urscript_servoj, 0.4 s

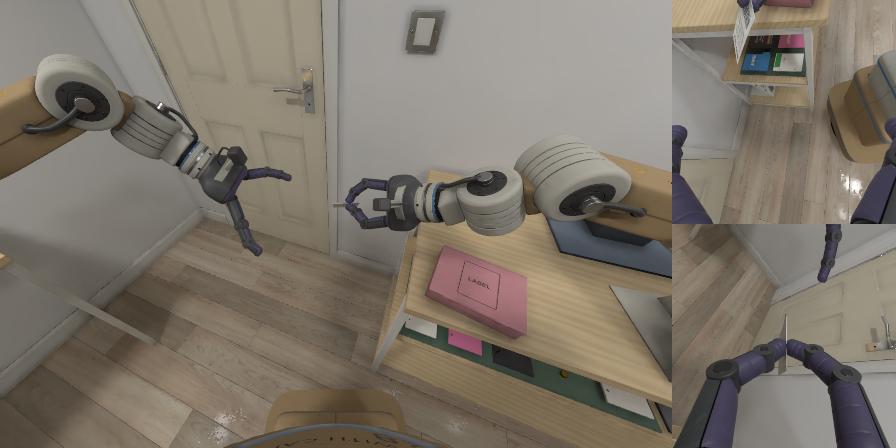R joints 86 40 -77 125 -44 -28 140, 454 -32 173, 54 69 -48, 67 0 74, 0, tips 0 -5 145, 0 7 146. L joints 96 39 -77 90 -68 27 136, 451 120 155, 1 -68 -73, -97 17 -17, 126, tips 0 94 132, 0 -93 134. Torso joints 401. Base. Head 0 46. Camera 113 0 471, 69 0 -72, 0 -100 0
servoj([1.5088, 0.6917, -1.3381, 2.1850, -0.7681, -0.4860, 2.4417]) # right
rq_move(255) # right
set_thumb([0.000, -0.005, 0.145]) # right
set_index([0.000, 0.007, 0.146]) # right
servoj([1.6766, 0.6822, -1.3370, 1.5659, -1.1938, 0.4689, 2.3789]) # left
rq_move(0) # left
set_thumb([0.000, 0.094, 0.132]) # left
set_index([0.000, -0.093, 0.134]) # left
set_torso([0.401])
set_base([0.000, 0.000, 0.0000])
set_head([-0.0017, 0.8008])

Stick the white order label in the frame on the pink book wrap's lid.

servoj([1.5031, 0.6955, -1.3380, 2.1834, -0.7624, -0.4847, 2.4333]) # right
set_thumb([0.000, 0.005, 0.141]) # right
set_index([0.000, -0.006, 0.139]) # right
set_index([0.000, -0.094, 0.133]) # left
set_base([0.000, 0.000, -0.0003])
set_head([0.0010, 0.8008])
